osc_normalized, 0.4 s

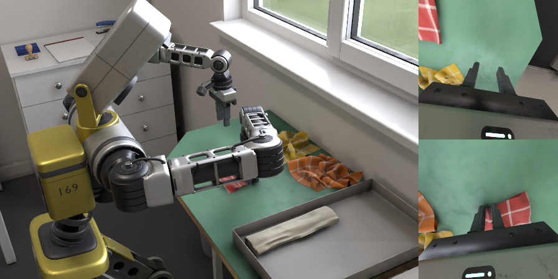R 462 -14 19, 0 0 -100, -100 5 0, 15. L 499 243 92, 0 0 -100, 1 100 0, 40. Base. Camera -151 -1078 875, 35 79 -50, 90 -44 -5

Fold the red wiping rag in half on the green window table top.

[-0.002, -0.037, -0.010, 0.000, 0.000, 0.000, 0.73, 0.000, 0.000, 0.000, 0.000, 0.000, 0.000, 0.28, 0.000, 0.000, 0.000]
